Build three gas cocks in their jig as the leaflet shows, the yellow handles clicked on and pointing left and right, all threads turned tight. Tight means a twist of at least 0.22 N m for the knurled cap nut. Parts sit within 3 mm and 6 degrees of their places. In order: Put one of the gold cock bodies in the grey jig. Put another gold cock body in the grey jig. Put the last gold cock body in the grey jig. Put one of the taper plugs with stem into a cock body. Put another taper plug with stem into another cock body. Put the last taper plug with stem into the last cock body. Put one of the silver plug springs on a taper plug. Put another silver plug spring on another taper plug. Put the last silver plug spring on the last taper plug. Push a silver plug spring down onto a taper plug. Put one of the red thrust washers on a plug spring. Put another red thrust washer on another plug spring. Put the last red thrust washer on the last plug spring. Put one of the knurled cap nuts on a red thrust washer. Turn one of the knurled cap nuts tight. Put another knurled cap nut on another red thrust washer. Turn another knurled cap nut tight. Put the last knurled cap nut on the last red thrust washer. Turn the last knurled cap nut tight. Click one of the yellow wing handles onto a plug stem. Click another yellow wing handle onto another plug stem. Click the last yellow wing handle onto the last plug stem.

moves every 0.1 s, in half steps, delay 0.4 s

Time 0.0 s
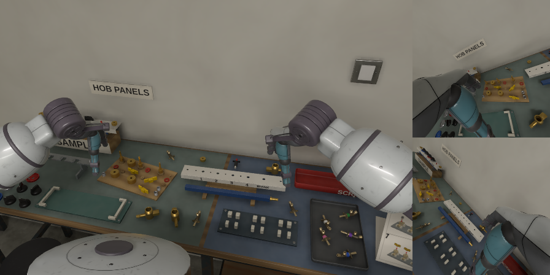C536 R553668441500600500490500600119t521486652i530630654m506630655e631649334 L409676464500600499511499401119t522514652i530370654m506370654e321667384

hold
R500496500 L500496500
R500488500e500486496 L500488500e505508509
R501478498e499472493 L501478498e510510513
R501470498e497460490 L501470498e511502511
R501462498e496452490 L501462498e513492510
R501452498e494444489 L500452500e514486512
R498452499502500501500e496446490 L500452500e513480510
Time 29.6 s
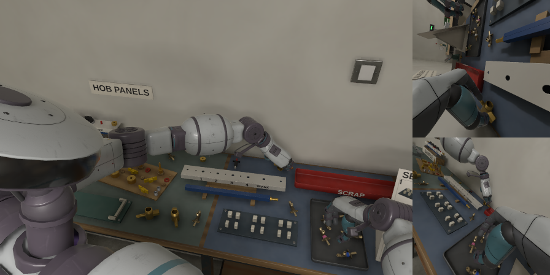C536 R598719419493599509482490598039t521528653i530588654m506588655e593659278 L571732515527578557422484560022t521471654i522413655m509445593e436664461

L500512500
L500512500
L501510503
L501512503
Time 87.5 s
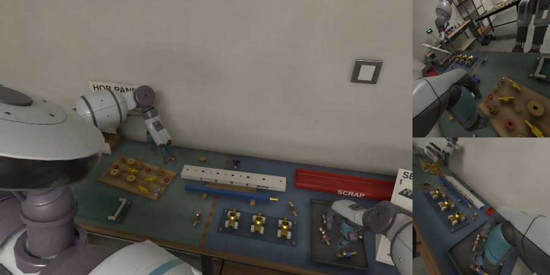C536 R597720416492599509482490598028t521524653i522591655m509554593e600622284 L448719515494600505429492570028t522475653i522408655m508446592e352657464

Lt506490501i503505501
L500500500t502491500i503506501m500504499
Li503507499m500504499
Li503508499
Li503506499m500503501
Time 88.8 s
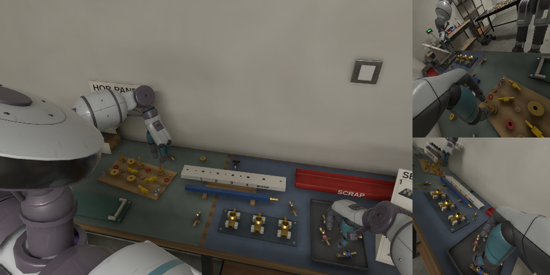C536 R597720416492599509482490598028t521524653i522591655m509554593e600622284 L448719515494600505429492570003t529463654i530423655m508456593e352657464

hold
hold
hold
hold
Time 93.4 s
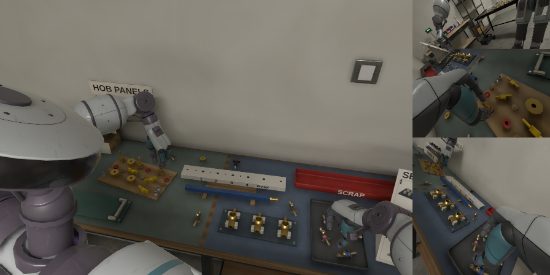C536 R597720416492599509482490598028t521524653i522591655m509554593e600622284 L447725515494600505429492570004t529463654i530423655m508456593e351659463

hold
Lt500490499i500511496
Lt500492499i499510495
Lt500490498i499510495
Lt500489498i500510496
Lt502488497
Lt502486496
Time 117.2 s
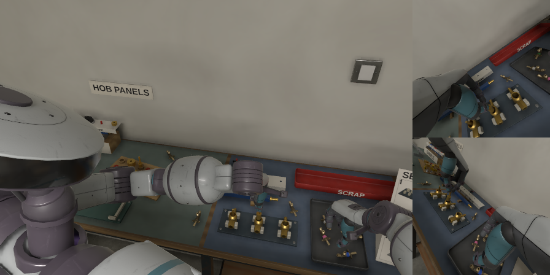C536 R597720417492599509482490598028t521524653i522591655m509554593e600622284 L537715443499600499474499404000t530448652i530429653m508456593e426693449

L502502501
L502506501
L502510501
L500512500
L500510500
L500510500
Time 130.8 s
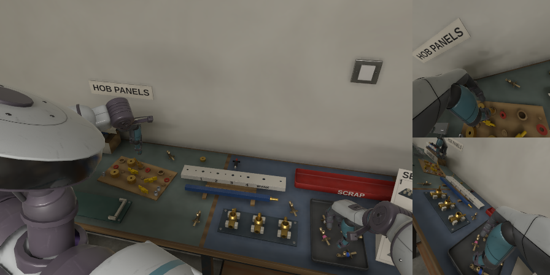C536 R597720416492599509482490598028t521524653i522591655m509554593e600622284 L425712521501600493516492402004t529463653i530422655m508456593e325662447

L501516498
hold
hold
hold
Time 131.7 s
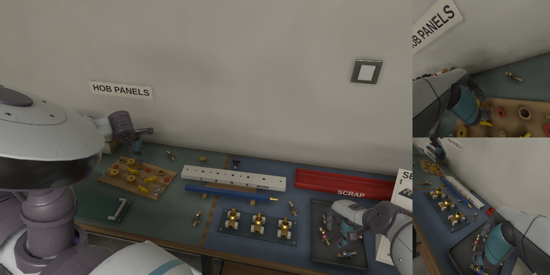C536 R597720416492599509482490598028t521524653i522591655m509554593e600622284 L423725522501600493517492402004t529463653i530422655m508456593e325667445

Lt500495499i499510495
Lt500496499
hold
Li500508496
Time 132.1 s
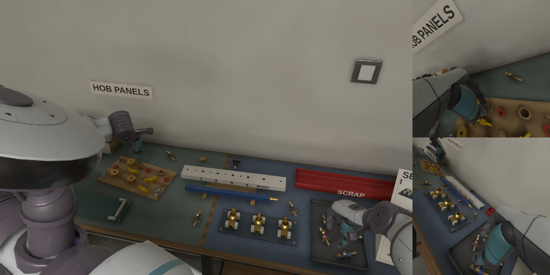C536 R597720416492599509482490598028t521524653i522591655m509554593e600622284 L423725522501600493517492402000t530453653i530436651m508456593e325667445

hold
hold
Lt500508500i500489504
hold
Lt500508500i500489504
Lt500505500i500492502
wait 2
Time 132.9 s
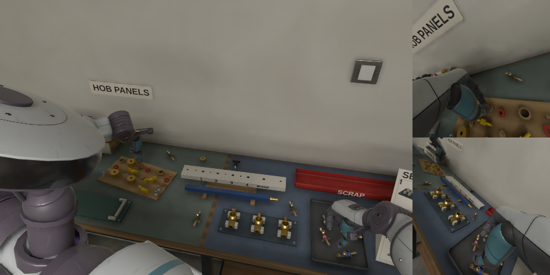C536 R597720416492599509482490598028t521524653i522591655m509554593e600622284 L423725522501600493517492402000t529456654i530434651m508456593e325667445

hold
hold
hold
hold
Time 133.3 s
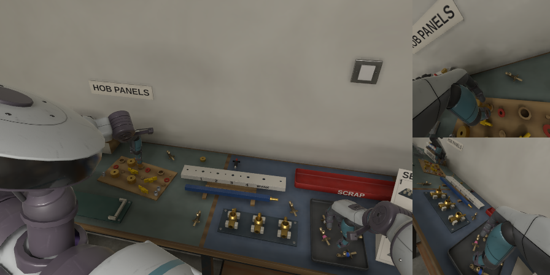C536 R597720416492599509482490598028t521524653i522591655m509554593e600622284 L423725522501600493517492402003t529463654i530423654m508456593e325667445

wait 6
L500484500
L500468500500504500500
L496458498502524501500
L493464497502546501500
L491474496503564499500e446432484
L490486494503574497500
L488496493503578497500
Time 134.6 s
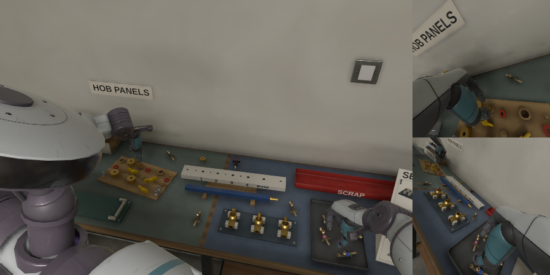C536 R597720417492599509482490598028t521524653i522591655m509554593e600622284 L423721522501600493514493401004t529463654i530423654m508456593e324665446

L490500494504578495500
L491500496504574495500
L491498496502568494500e480458492
L491500496502560494500
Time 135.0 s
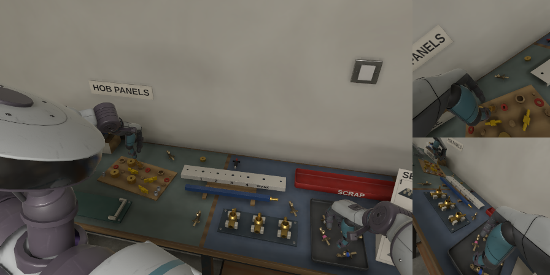C536 R597720416492599509482490598028t521524653i522591655m509554593e600622284 L421716521498600495468495405004t529463654i530423654m508456593e315654443

L492500499502552494500
L494502498500538496500
L497500501499522497500
hold
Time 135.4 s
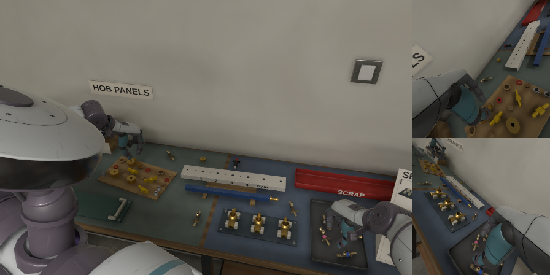C536 R597720416492599509482490598028t521524653i522591655m509554593e600622284 L420716520498600499426498433004t529463654i530423654m508456593e309644440

hold
L501500498500500500500
hold
hold
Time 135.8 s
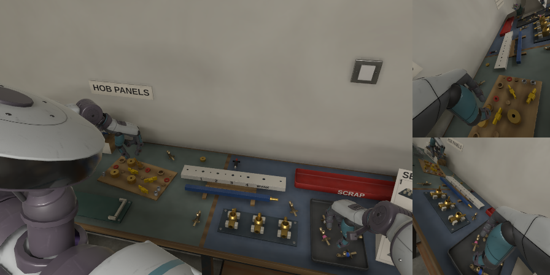C536 R597720416492599509482490598028t521524653i522591655m509554593e600622284 L419716520500600500412500452004t529463654i530423654m508456593e308643440

L500492500
L500480500
L499476502
L500484500
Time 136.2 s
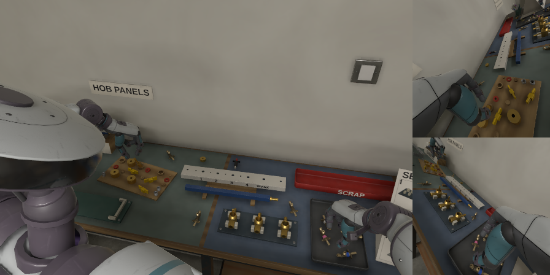C536 R597720416492599509482490598028t521524653i522591655m509554593e600622284 L419716519500600500412500453004t529463654i530423654m508456593e308643440

L500492500
hold
hold
hold
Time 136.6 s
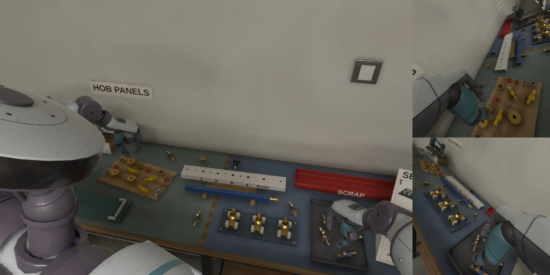C536 R597720416492599509482490598028t521524653i522591655m509554593e600622284 L419713520500600500412500453004t529463654i530423654m508456593e308642440

Li500499500
Lt499506502i500491503m500499507
Lt497522503i500474504m499492528
Lt494539501i500460501m498458554
Lt494542497i500461497m498430554
Lt495532495i500472495m499426533
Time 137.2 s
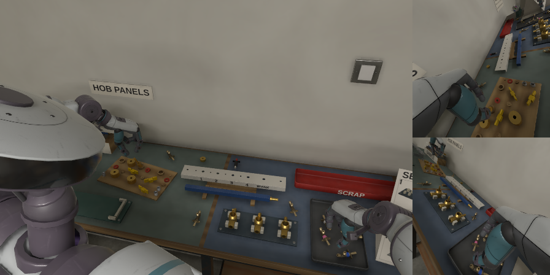C536 R597720416492599509482490598028t521524653i522591655m509554593e600622284 L419712520500600500412500453004t529463654i530422654m508456593e308641440

Lm499458509
Lm500476499
hold
Lt500499500i500503501m500500499
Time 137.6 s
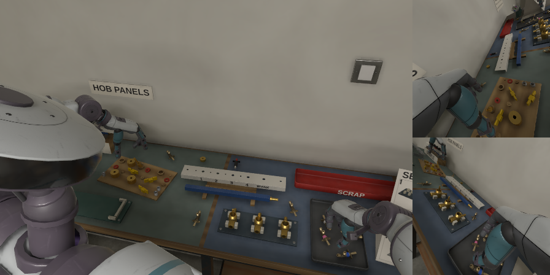C536 R597720416492599509482490598028t521524653i522591655m509554593e600622284 L419712520500600500412500453090t523503655i530379656m506406652e308641440

L501502503500514500500t500496501i500508501m500509500
L505506509499534502500t500493501i500511501m500512500
L509520510499544502500t500491501i500512500m500511500
L509538510500544500500t500489501i500511500m500511500
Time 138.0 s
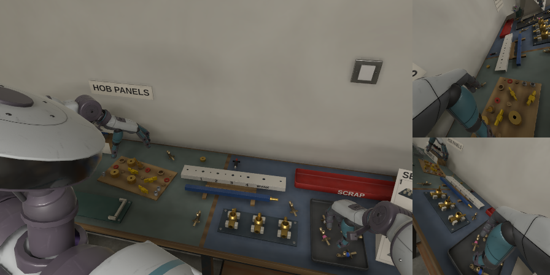C536 R597720416492599509482490598028t521524653i522591655m509554593e600622284 L419712520500600500412500453119t521514652i530371653m506371655e308641440

L506540507498530499500t500489500i500511500m500511500
L503526503500514500500t500489500i500511500m500511500
L499510502t500489500i500511500m500511500
Lt500489500i500511500m500511500
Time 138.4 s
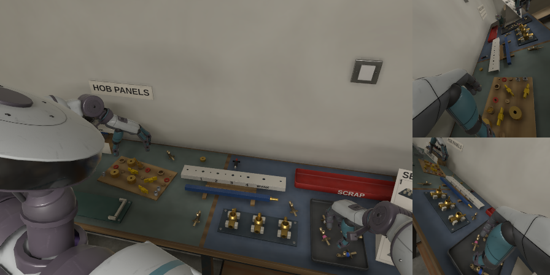C536 R597720416492599509482490598028t521524653i522591655m509554593e600622284 L420715521500600500403500474101t522505653i530384655m506385654e311646442

Lt500489500i500511500m500511500
Lt500490500i500511500m500511500
Lt500490500i500511500m500510500
Lt500490500i500505500m500505500
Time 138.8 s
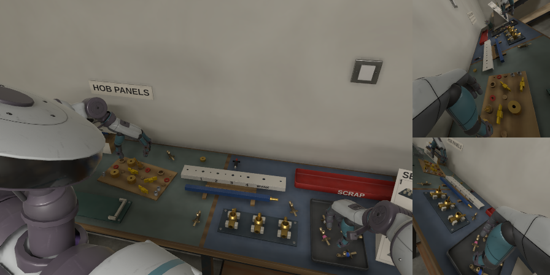C536 R597720417492599509482490598028t521524653i522591655m509554593e600622284 L420720522500600500401500484074t521492653i529398655m506399654e315652443

Lt500490500i500504500m500503500
Lt500499500i500502500m500502500
Lt500494499i500507499m500504499
Lt500499500i500501500m500501500
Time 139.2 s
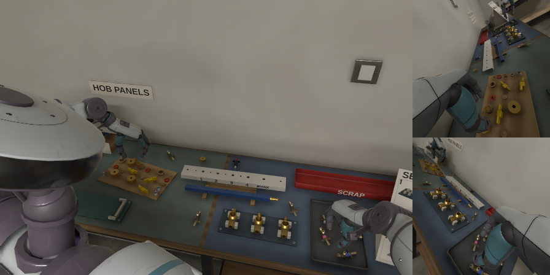C536 R597720417492599509482490598028t521524653i522591655m509554593e600622284 L420720522500600500401500484048t521480653i529411655m506412654e315652443

Lt500498500i500501500
Lt501491498i500504499m500502499
L501508498t500498500i500498500m500499500
L503524499
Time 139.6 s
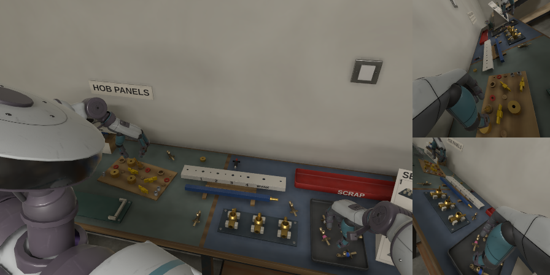C536 R597720416492599509482490598028t521524653i522591655m509554593e600622284 L420720522500600500401500484037t521473653i529416654m506415654e315652443

L502538501
L500536500
L500526500
hold
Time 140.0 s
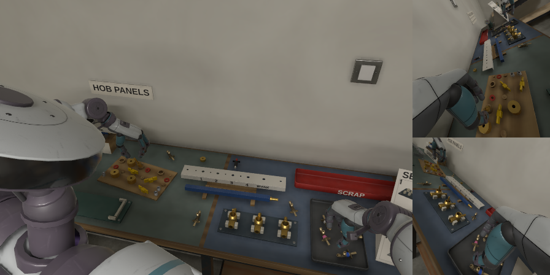C536 R597720416492599509482490598028t521524653i522591655m509554593e600622284 L420721522500600500401500484032t522468652i529417654m506415654e315652443

hold
hold
L500500500t500497500i500502500m500502500
Lt500495500i500504500m500504500
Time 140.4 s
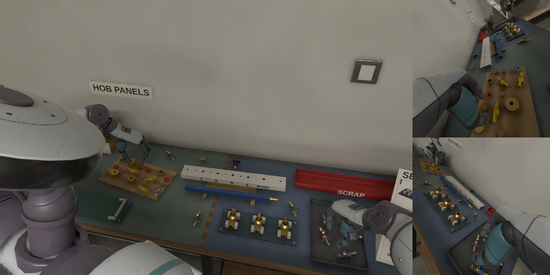C536 R597720417492599509482490598028t521524653i522591655m509554593e600622284 L421727522500600500401500484036t522470653i529414654m506414654e316655443

Lm500504500
Lt500496500i500504500m500504500
Lt500496500i500504500m500504500
Li500504500m500504500
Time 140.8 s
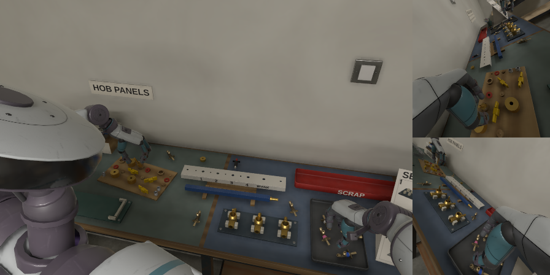C536 R597720416492599509482490598028t521524653i522591655m509554593e600622284 L421727522500600500401500484034t522469653i529415654m506415654e316655443

Lt500496500i500504500m500504500
Lt499496500i500504500m500504500
Li500504500m500504500
Lt500496500i500504500m500504500
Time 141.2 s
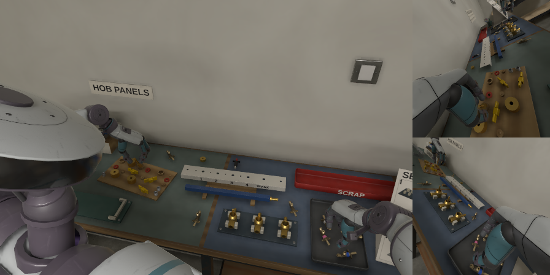C536 R597720416492599509482490598028t521524653i522591655m509554593e600622284 L421727522500600500401500484024t522463653i529420654m506420654e316655443

Lt500496500i500504500m500504500
Lt500496500i500504500m500504500
Lt500496500i500505500m500505500
Lt500496500i500505500m500505500
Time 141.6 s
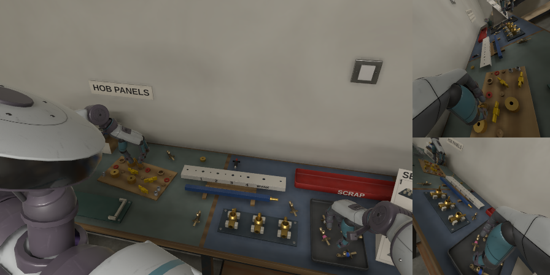C536 R597720416492599509482490598028t521524653i522591655m509554593e600622284 L421727522500600500401500484015t521459653i529425654m506425654e316655443

Lt500496500i500505500m500505500
Lt500496500i500505500m500505500
Lt500499500i500503500m500501500
Lt500497499i500502499m500500499
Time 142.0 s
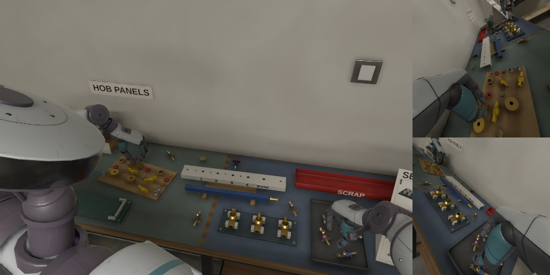C536 R597720416492599509482490598028t521524653i522591655m509554593e600622284 L421727522500600500401500484005t522455653i529430655m506430654e316655443

Lt500494498i500503498m500501499
hold
Lt500493498i500504499m500503499
L502500501
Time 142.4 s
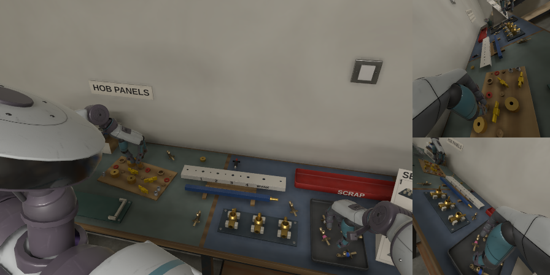C536 R597720416492599509482490598028t521524653i522591655m509554593e600622284 L421727522500600500401500484000t522453654i529434655m506433655e316655443

L506500500498500499500
L510498502
L514498502
L514498502t500499500i500501500
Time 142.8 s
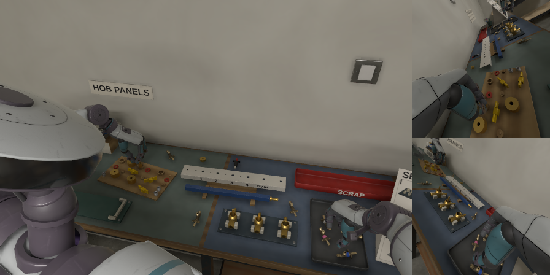C536 R597720416492599509482490598028t521524653i522591655m509554593e600622284 L421727522500600500401500484000t522449653i530436654m506433654e316655443

L513498501
L508498501
L504500500t500499500
hold
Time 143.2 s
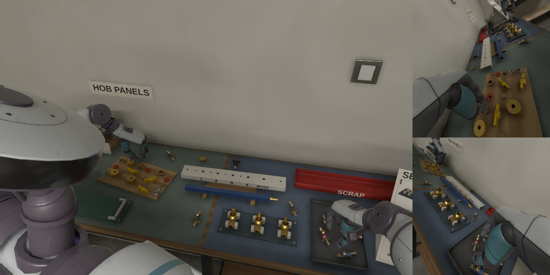C536 R597720416492599509482490598028t521524653i522591655m509554593e600622284 L423727522500600499401500484000t522447652i530437654m506434654e318657444

hold
Li500499500m500501500
L502500501t499507500i500492500m500494500
Lt499515501i500484501m500487501
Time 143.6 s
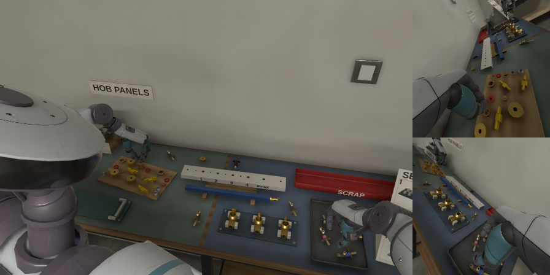C536 R597720416492599509482490598028t521524653i522591655m509554593e600622284 L424727522500600499401500484000t522448653i530437654m506434654e319658445

Lt499518501i500482501m500484501
Li500485501m500487500
Li500489500m500491499
hold
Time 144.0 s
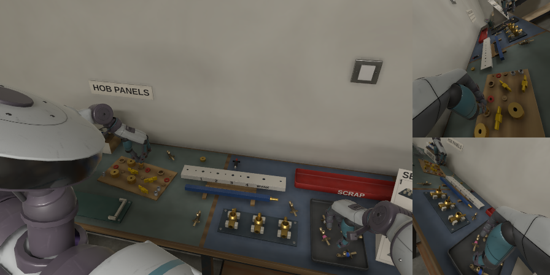C536 R597720416492599509482490598028t521524653i522591655m509554593e600622284 L425727522500600499401500484000t522450653i530434654m506432654e319658445

L500498500
L500486500
L500470500i499500500m501501500
L500458500i500501500m501502500e492476503
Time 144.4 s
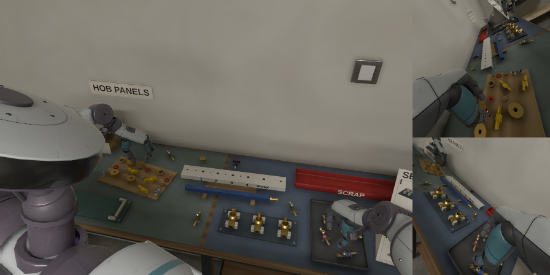C536 R597720416492599509482490598028t521524653i522591655m509554593e600622284 L425727522500600499401500484030t521466653i530416655m505415654e319658445

L500456500i500502500m501503500
L500470500i500503500
L500488500500500500500i500503500m500502500
Lm500502500
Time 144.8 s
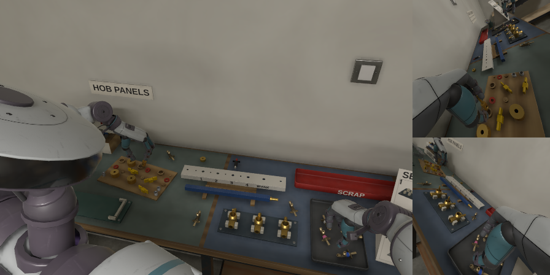C536 R597720417492599509482490598028t521524653i522591655m509554593e600622284 L425723522500600499401500484033t521466654i530414655m506414654e319657445

Li500502500
Lt502499500i500499500m500499500
Lt504496500i500502500m499502500
Lm499504499
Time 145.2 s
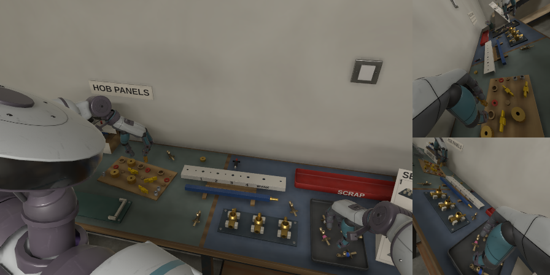C536 R597720416492599509482490598028t521524653i522591655m509554593e600622284 L424718522500600500401500484030t521466654i530417655m506417654e318653445

Lt504497500
Lt503499500i499502500m500502500
Li499502500
Lt502500500
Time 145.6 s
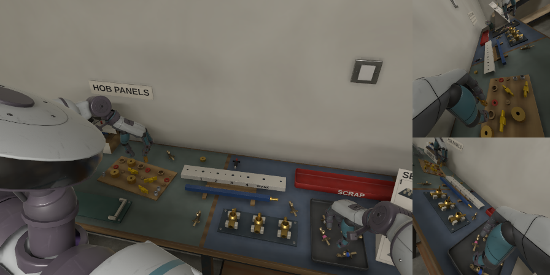C536 R597720416492599509482490598028t521524653i522591655m509554593e600622284 L424718522500600500401500484027t523465654i530417655m505418654e318653445

Lt502500500i500502500
Lt502500500i500502500m500501500
hold
Lt501500500
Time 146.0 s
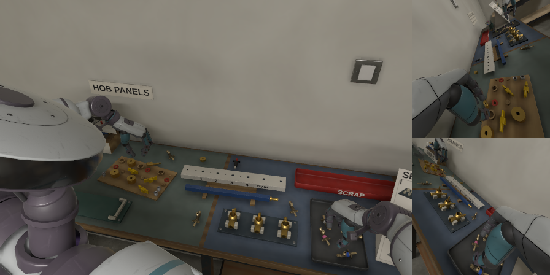C536 R597720416492599509482490598028t521524653i522591655m509554593e600622284 L425718522500600500401500484022t527463654i529420655m505421654e318653445

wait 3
Lt499506501i500491502m500505496
Lt497522503i498474503m502519480
Lt494539501i494460501m503524459
Lt494541498i493460497m502515452
Lt495532496i494472495m501507463
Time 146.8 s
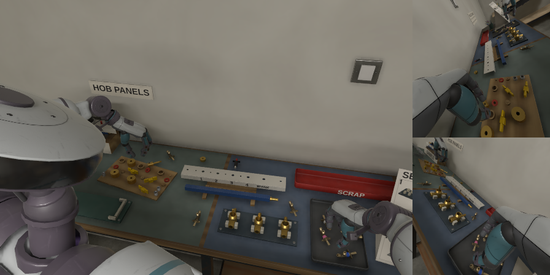C536 R597720416492599509482490598028t521524653i522591655m509554593e600622284 L425718522500600500401500484021t529463654i529422655m505422654e318653445

Li497487496m501501482
Lm501502492
Lm500499495
Lt500499500i500501500
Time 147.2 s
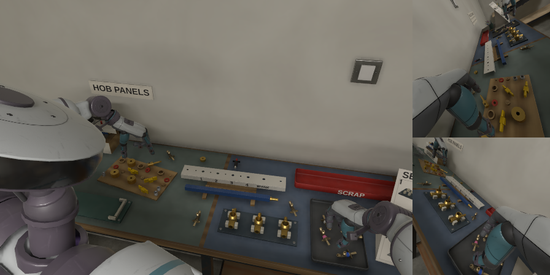C536 R597720416492599509482490598028t521524653i522591655m509554593e600622284 L425718522500600500401500484071t523502655i523379655m508445607e318653445

L502500501502494501500t500496501i500505501m500499498
L504500500506486502500t500493501i500507501
L504502500507478503500t500491501i500507500
L506500500511472505500t500489501i500506499
